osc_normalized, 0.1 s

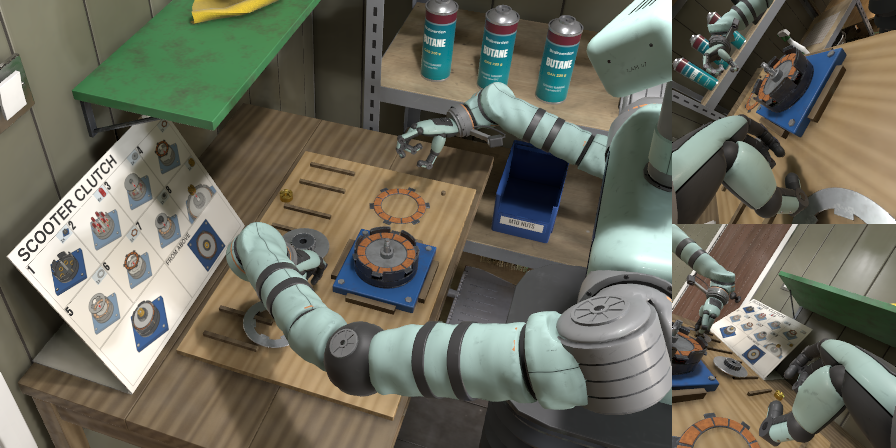R 431 -352 114, 36 54 -76, 72 36 59, 18, tips 13 18 90, 14 61 92, 5 36 63. L 518 -33 46, 3 -5 -100, 32 95 -4, 14, tips 15 -21 90, 14 -58 92, 5 -37 63. Base. Camera 155 795 1043, 26 -69 -68, -94 -35 0

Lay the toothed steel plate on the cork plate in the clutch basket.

[0.000, 0.000, 0.000, 0.000, 0.000, 0.000, 0.55, 0.000, 0.000, 0.000, 0.000, 0.000, 0.000, 0.000, 0.000, 0.000, 0.024, 0.045, -0.019, 0.008, -0.014, -0.098, 0.66, 0.000, 0.000, 0.000, 0.000, 0.000, 0.000, 0.000, 0.000, 0.000, 0.000, 0.000, 0.000]
